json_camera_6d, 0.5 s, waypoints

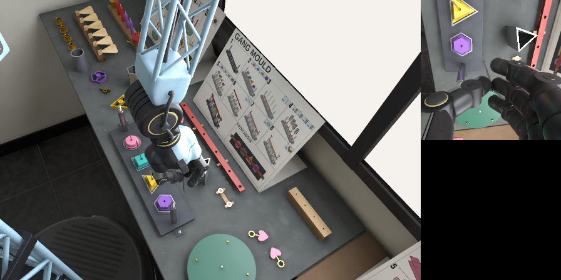R -69 83 813, 11 51 86, 86 -49 18, 0, tips 0 -12 175, 30 8 177, 0 11 179, -30 7 177. Camera 905, 6 -57 -82
{"arm": {"position": [-0.069, 0.083, 0.813], "rotation": [-0.507, -0.712, 0.486, 0.855, -0.487, 0.178], "gripper": 0.000, "thumb": [0.000, -0.012, 0.175], "index": [0.030, 0.008, 0.177], "middle": [0.000, 0.011, 0.179], "ring": [-0.030, 0.007, 0.177]}}

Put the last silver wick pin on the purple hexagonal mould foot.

{"arm": {"position": [-0.127, 0.100, 0.830], "rotation": [-0.506, -0.708, 0.493, 0.856, -0.484, 0.184], "gripper": 0.000, "thumb": [0.000, -0.008, 0.173], "index": [0.030, 0.008, 0.177], "middle": [0.000, 0.005, 0.176], "ring": [-0.030, 0.008, 0.176]}}
